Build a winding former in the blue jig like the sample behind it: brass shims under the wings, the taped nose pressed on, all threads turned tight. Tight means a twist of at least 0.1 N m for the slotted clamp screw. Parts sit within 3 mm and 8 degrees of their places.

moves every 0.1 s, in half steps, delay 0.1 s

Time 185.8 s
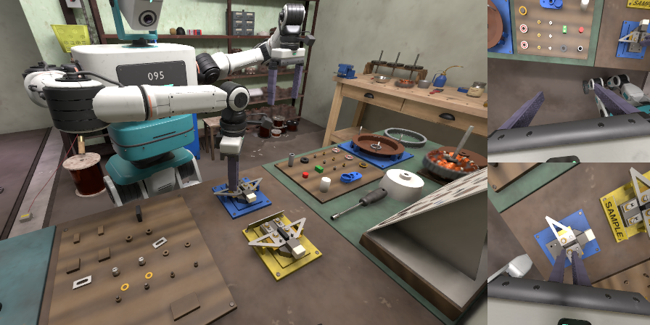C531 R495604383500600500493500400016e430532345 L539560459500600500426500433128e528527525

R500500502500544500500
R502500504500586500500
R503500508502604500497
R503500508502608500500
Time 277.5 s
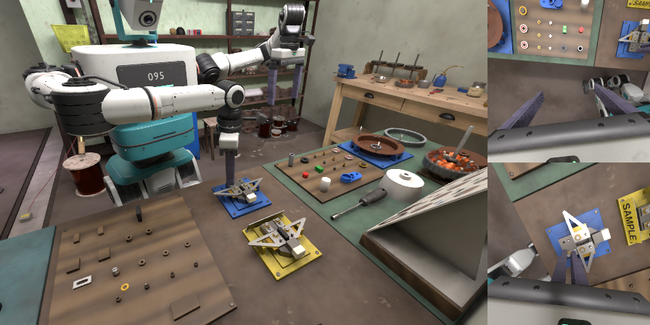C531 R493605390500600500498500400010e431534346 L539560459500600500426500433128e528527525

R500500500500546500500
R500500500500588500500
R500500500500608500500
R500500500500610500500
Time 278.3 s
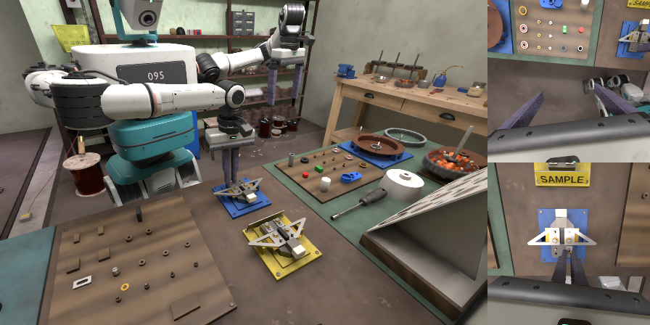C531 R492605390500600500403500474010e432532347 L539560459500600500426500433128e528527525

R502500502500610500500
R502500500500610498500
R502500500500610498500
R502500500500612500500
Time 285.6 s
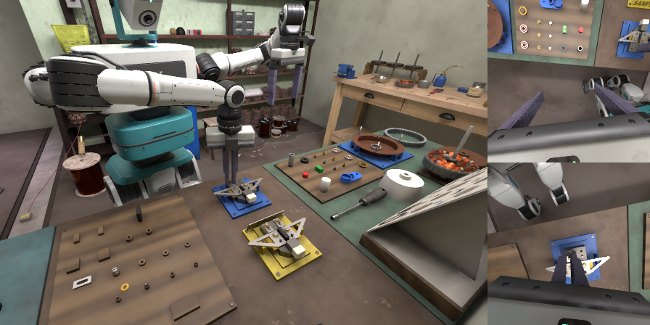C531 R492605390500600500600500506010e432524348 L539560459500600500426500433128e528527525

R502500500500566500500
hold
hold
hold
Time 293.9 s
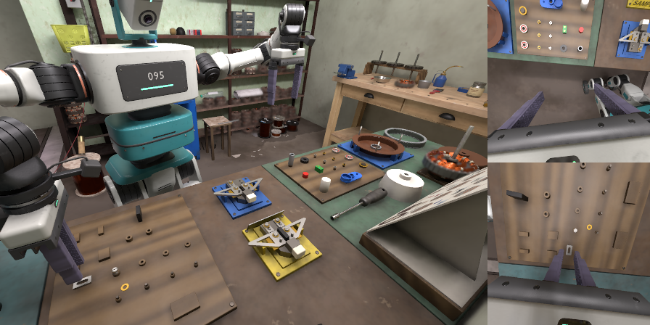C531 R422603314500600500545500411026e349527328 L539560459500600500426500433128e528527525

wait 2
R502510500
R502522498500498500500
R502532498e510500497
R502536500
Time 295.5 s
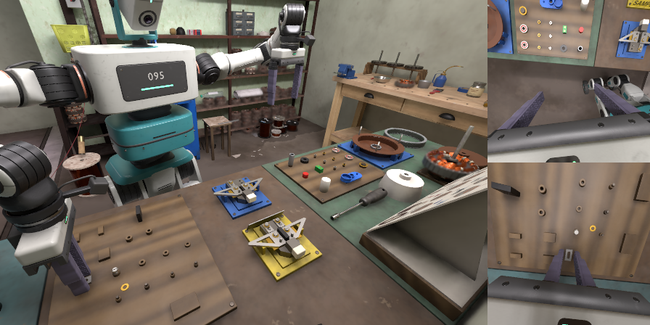C531 R423612313500600500545500411022e350528328 L539560459500600500426500433128e528527525

hold
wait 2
R500490500
R500478500
R500464500
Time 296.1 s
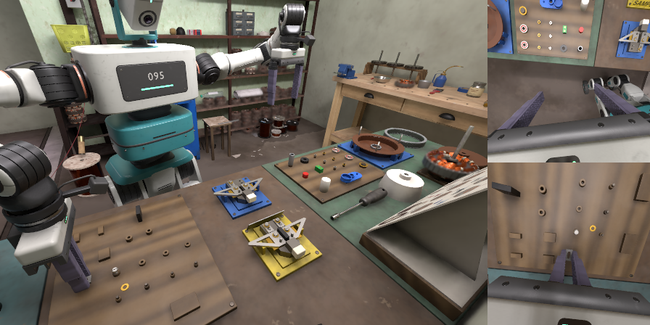C531 R423611313500600500545500411014e350528328 L539560459500600500426500433128e528527525

R502454502500498500500
R513454515500490500500
R529458531502478502500
R552466553500466502500
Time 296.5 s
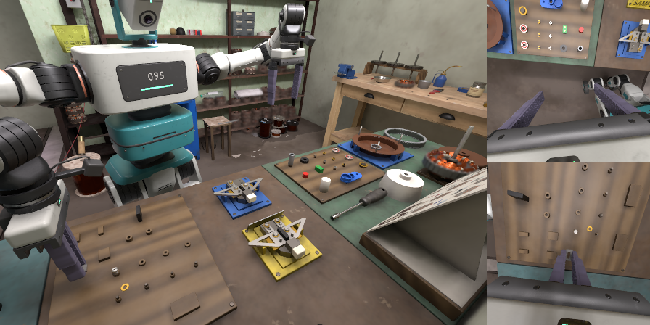C531 R424602315501600500548499412014e350526328 L539560459500600500426500433128e528527525

R572476571500458500500
R581484584500454500500e579472489
R587488588502454500500e591472492
R588492590502454498500e597480497
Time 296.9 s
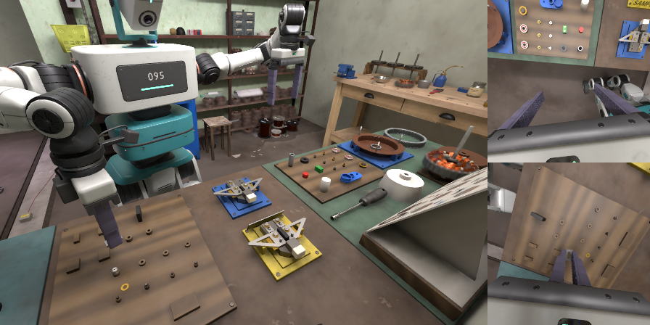C531 R438596329499600499572500431014e364521326 L539560459500600500426500433128e528527525

R589496588502454498500e600486503
R587496588500454498500e605490511
R588498590500454498500e607492520
R588500590500454498500
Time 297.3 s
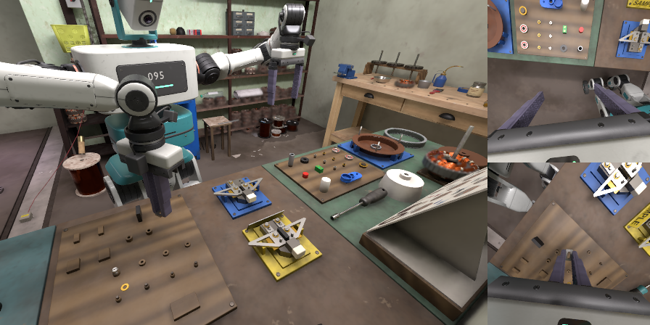C531 R457595349499600500592500460014e387517326 L539560459500600500426500433128e528527525

R587500588502454498500
R587502588502456500500
R589506588500456498500
R588508590500454498500
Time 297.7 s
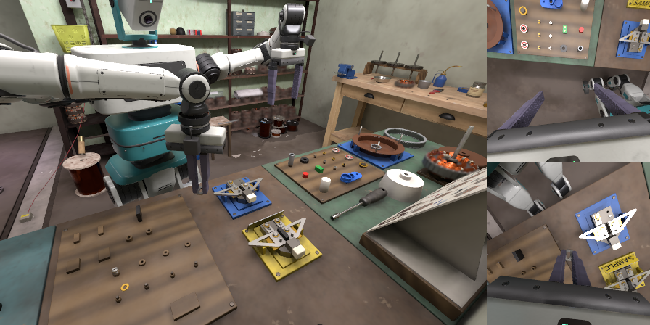C531 R476595368499600500600501494014e411517334 L539560459500600500426500433128e529527525

R585510586500454498500
R574514575500454498500
R559518557500456496500
R541520538500464496500
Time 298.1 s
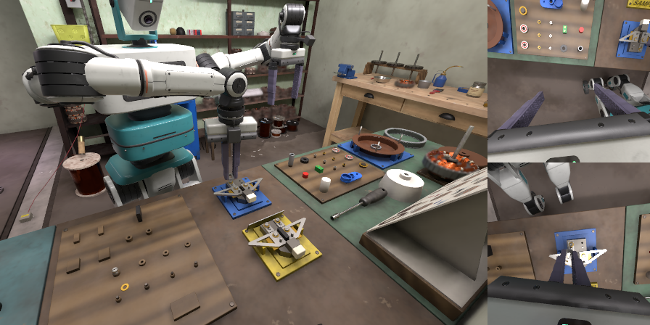C531 R494598387499600500596501529014e431521349 L539560459500600500426500433128e529527525

R522522520500474498500
R509520507
R504518500500496500500
R500514498
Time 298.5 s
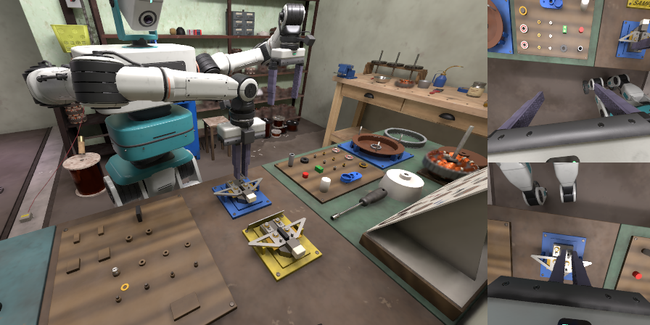C531 R500602393500600500588500548014e437525354 L539560459500600500426500433128e528527525

R500508500
R500504500
hold
hold
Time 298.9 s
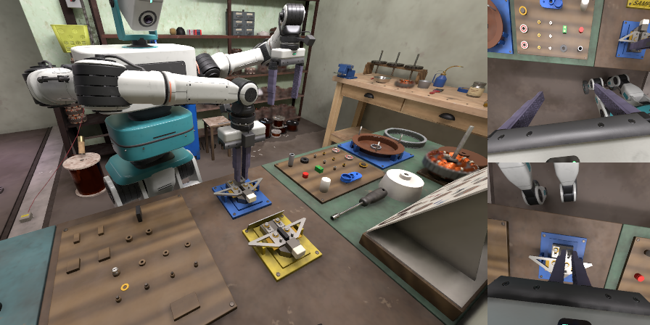C531 R501604393500600500588500548014e437526354 L539560459500600500426500433128e528527525

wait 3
R498502498
R498506498
R500510500
R500512500
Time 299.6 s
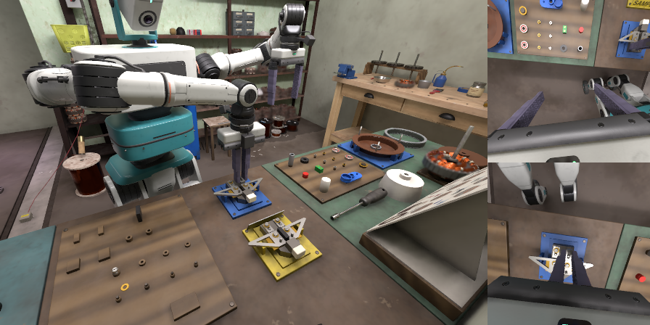C531 R500605393500600500588500548014e437526354 L539560459500600500426500433128e528527525

R500508500
R500504500
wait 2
R500500500500500500510
R500500500500500500506
hold
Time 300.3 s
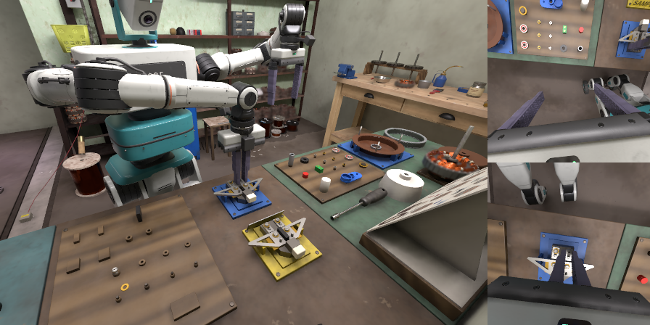C531 R500606393500600500588500548014e437527354 L539560459500600500426500433128e528527525

hold
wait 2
R500498500
R500492500
R500482500
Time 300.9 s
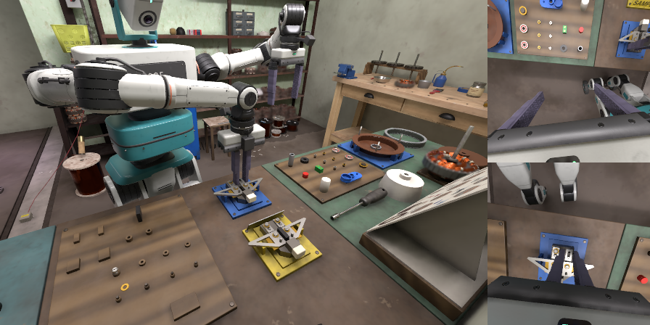C531 R500606393500600500588500548020e437527354 L539560459500600500426500433128e528527525

R500474500
R495470491500500500504
R484468476
R468472453
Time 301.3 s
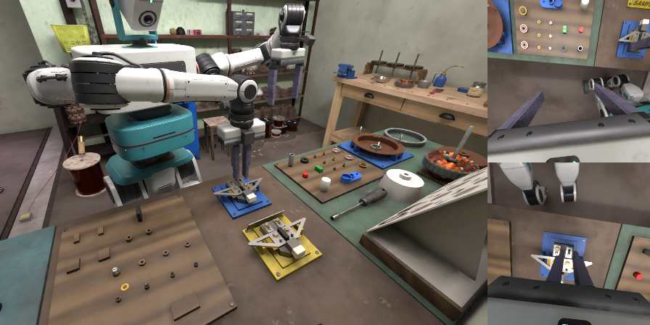C531 R500601392500600500588500548020e436524353 L539560459500600500426500433128e528527525

R452478429
R440484410
R430490401
R427494395
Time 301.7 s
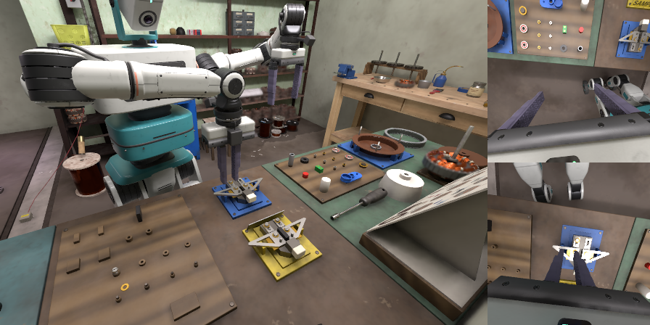C531 R490596378500600500588500548024e424521342 L539560459500600500426500433128e528527525

R427496393e406494447
R425498395
R427500395
R427502395
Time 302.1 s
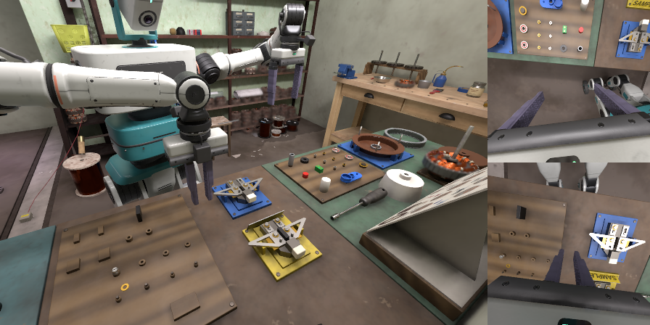C531 R474595355500600500588499548024e403520330 L539560459500600500426500433128e528527525

R427504395
R427506393
R427510393
R432514404
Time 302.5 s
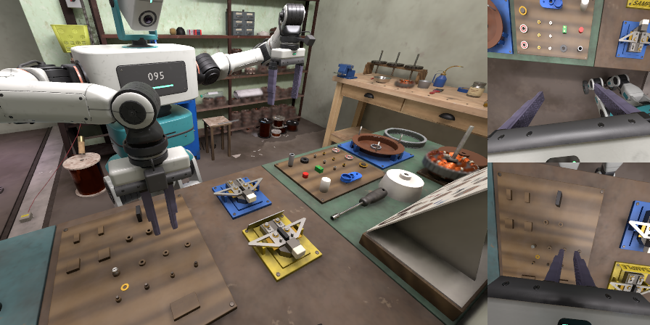C531 R458596331500600501588500548024e383524324 L539560459500600500426500433128e528527525

R443518419e446506499
R459522442e464504501
R477524466e480508500
R489522483e492510499
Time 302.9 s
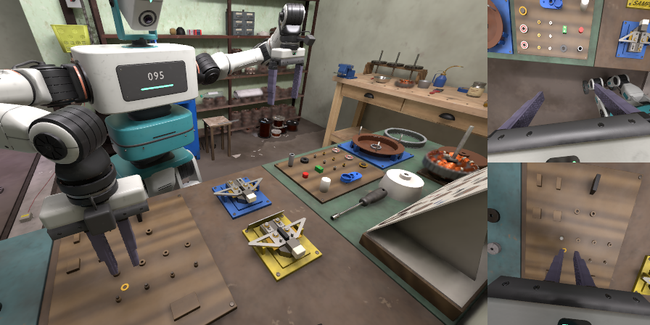C531 R445600314500600501588499548024e371526324 L539560459500600500426500433128e528527525

R497514494
R500506498
hold
hold
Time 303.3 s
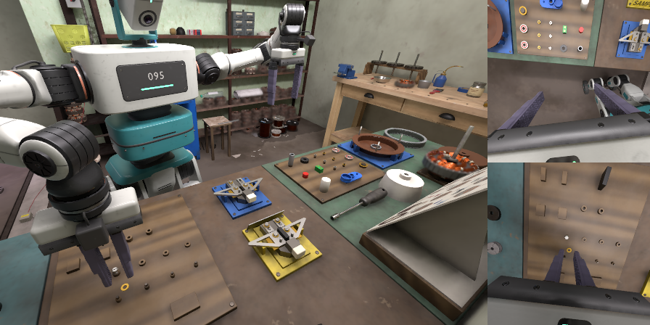C531 R444603311500600500588500548024e370528324 L539560459500600500426500433128e528527525

hold
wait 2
R502510500
R502522500
R502536500
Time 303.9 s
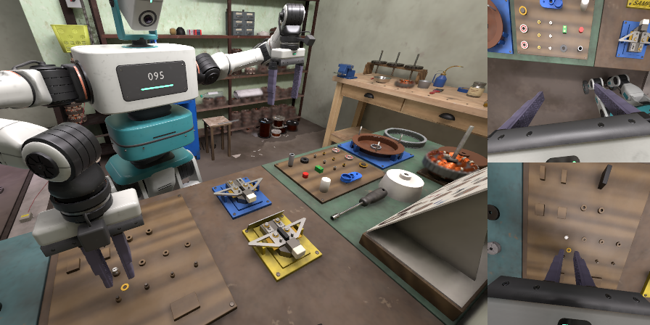C531 R444605311500600500588500548024e371528324 L539560459500600500426500433128e528527525

R500540500
R500532500
R500518500
R500508500
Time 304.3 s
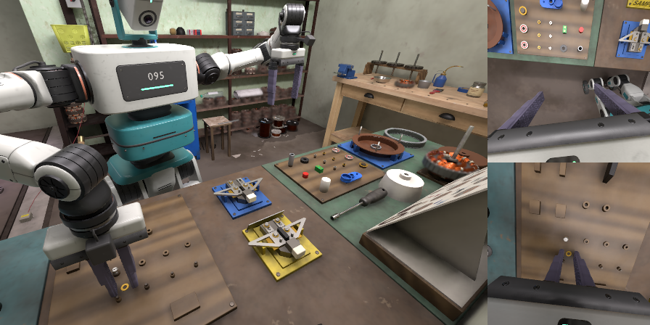C531 R444612311500600500588500548024e371531323 L539560459500600500426500433128e528527525

hold
R500500500500500500495
hold
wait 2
R500500500500500500495
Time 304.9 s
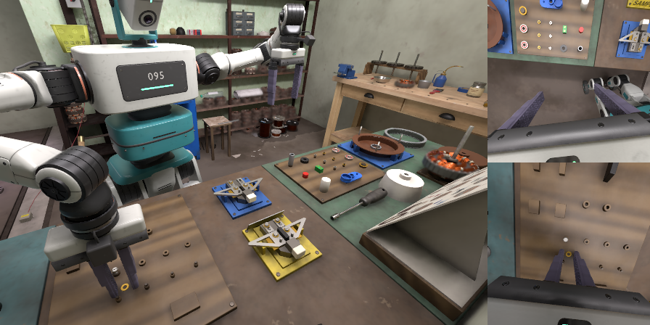C531 R444612311500600500588500548020e371531323 L539560459500600500426500433128e528527525

hold
R500500500500500500495
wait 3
R500492500500500500496
R500480500500500500505
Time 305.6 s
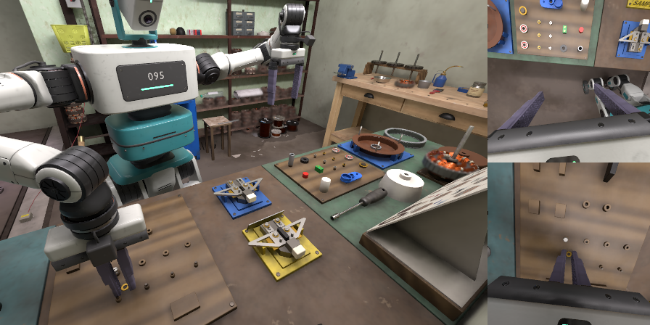C531 R444612311500600500588500548014e371531323 L539560459500600500426500433128e528527525

R500462500
R502452504
R511452517
R523456534500500500500
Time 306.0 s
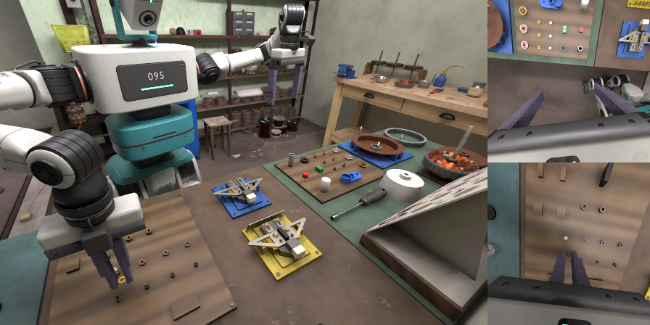C531 R444605312500600500588500548014e371529323 L539560459500600500426500433128e528527525

R541466562
R557474585e552474505
R568482598e570478506
R571488605e579482511
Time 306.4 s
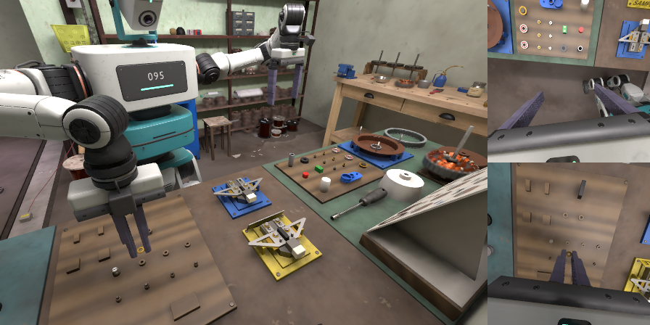C531 R453597324500600500588500548014e378524324 L539560459500600500426500433128e528527525

R571494607
R571496607
R571498607
R571500607
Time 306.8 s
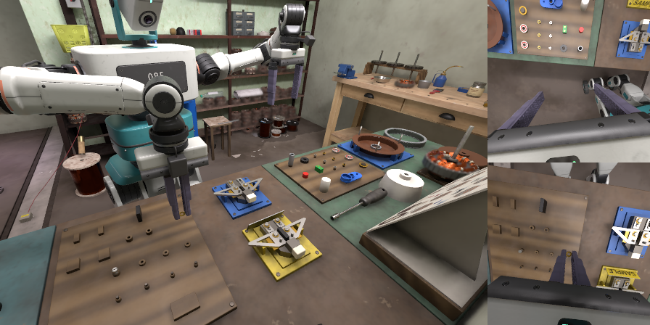C531 R468595347500600500588501548014e397521328 L539560459500600500426500433128e529527525

R571502605
R573504605
R573508605
R569510603
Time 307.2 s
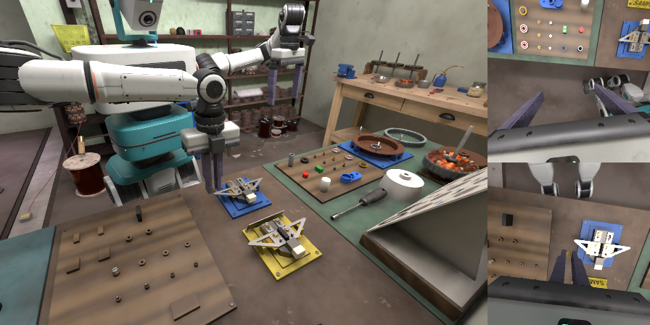C531 R484595371499600500588501548014e418520337 L539560459500600500426500433128e529527525

R560514590
R548518573
R532522547
R518522524
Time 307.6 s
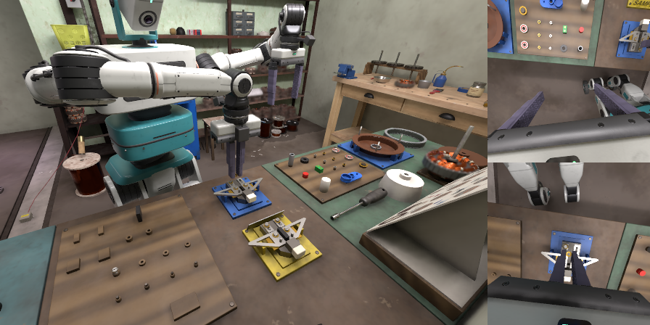C531 R497599391499600500588501548014e434523351 L539560459500600500426500433128e529527525

R507522509
R502522502
R500516500
R500508500
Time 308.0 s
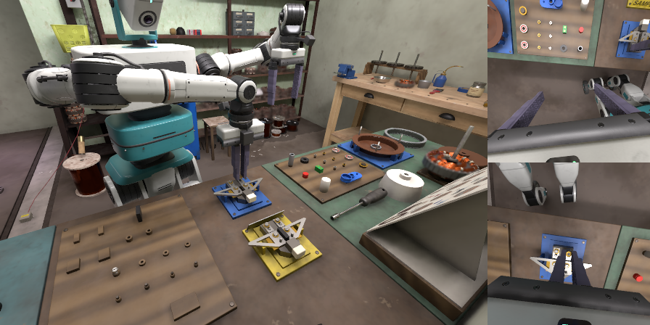C531 R500603394500600500588500548014e437526354 L539560459500600500426500433128e528527525

hold
hold
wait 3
R500502500
R500504500
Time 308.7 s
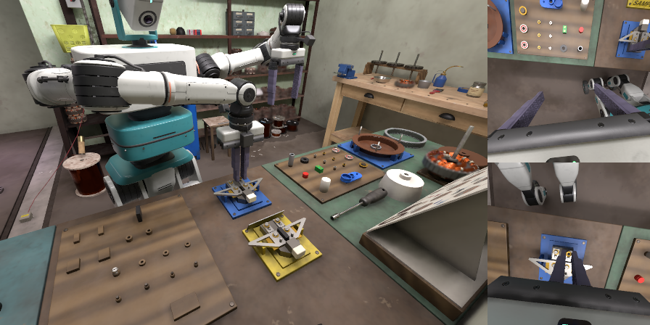C531 R500605394500600500588500548014e437526354 L539560459500600500426500433128e528527525

R500504500
R500504500
R500504500
hold
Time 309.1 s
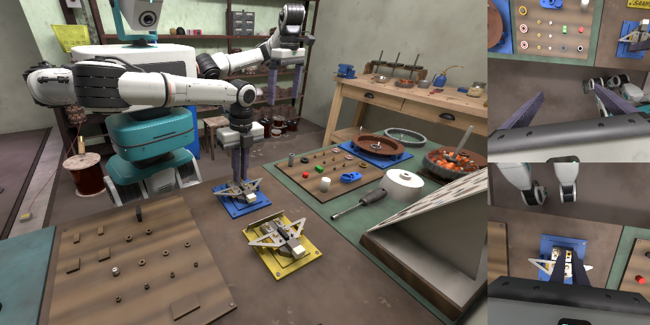C531 R500605394500600500588500548014e437526354 L539560459500600500426500433128e528527525

hold
R500502500500500500510
R500502500500500500506
hold
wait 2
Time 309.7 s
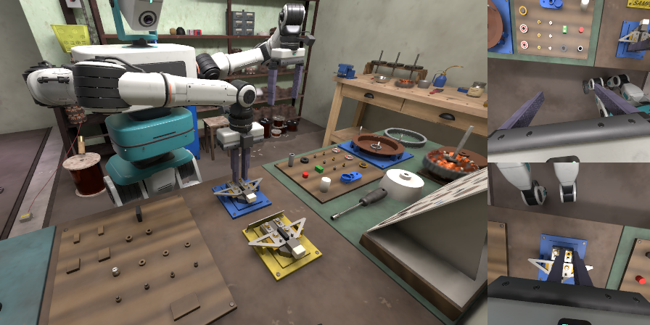C531 R500606394500600500588500548020e437527354 L539560459500600500426500433128e528527525

hold
R500496500
R500492500
R500486500
R500480500
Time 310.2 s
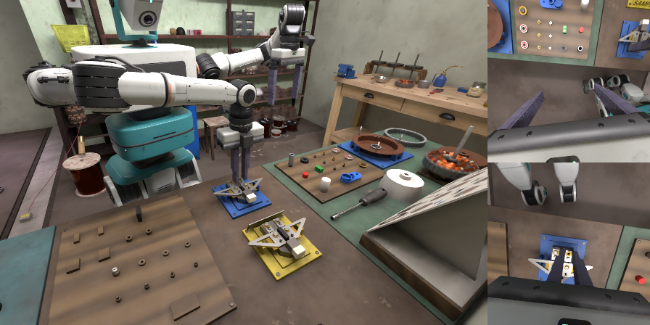C531 R500605394500600500588500548020e437526354 L539560459500600500426500433128e528527525

R493474491500492500500
R484472478500476500500
R467474461500458500500
R449478439500444500500
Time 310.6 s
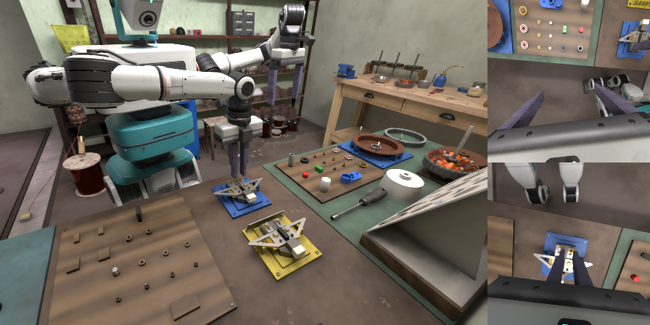C531 R498600392500600500583500555020e435524352 L539560459500600500426500433128e528527525

R435482420500436500500
R424488407500432500500
R418492402500432502500
R417496400500432502500e399502443
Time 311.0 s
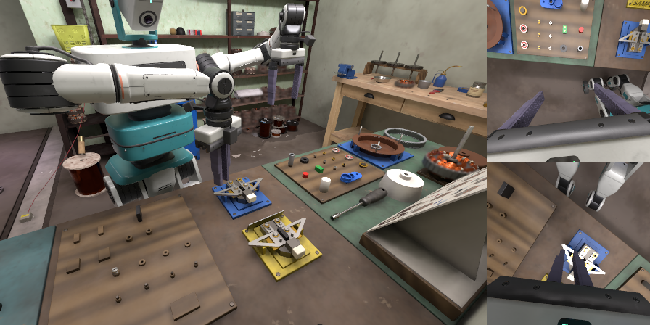C531 R485596375501600500550499587020e419522338 L539560459500600500426500433128e528527525

R417498400500430502500e398504453
R417500400500430502500e395510461
R419502400500432502500
R419504400498432502500
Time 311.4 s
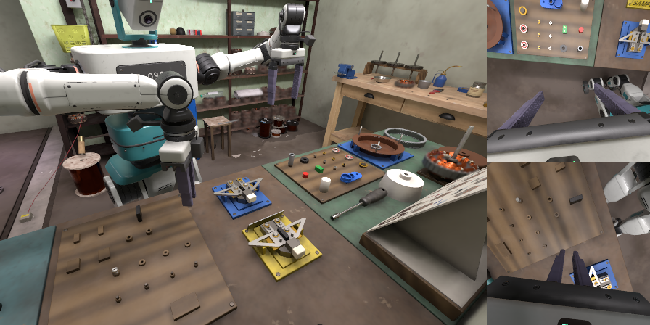C531 R466595353501600500500500600020e395524326 L539560459500600500426499433128e528527525

R418506402498432502500
R417510400500430502500
R424514409500430502500
R438518424500432500500
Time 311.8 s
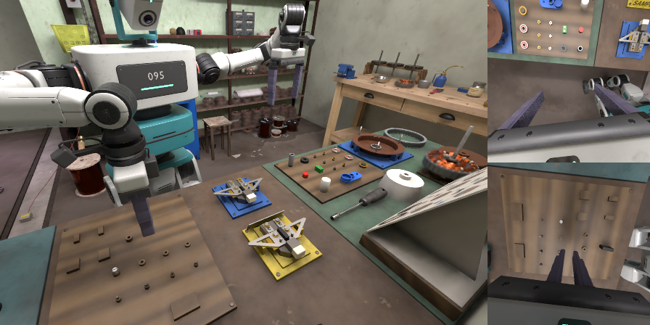C531 R448597332500600500450500587020e373528323 L539560459500600500426500433128e528527525

R457522446498438500500e459510504
R473524467498452502500e476502504
R487520483498470502500e490504501
R497514494
